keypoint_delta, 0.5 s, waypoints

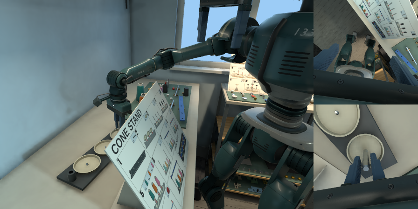R -145 414 659, -1 100 1, -72 -1 70, 21. L 150 38 469, 0 100 0, -43 0 90, 110. Base. Camera 1295, 1 42 91, 100 -3 0

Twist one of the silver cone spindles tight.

R499500500511499539491500460 L500500500 B500500500
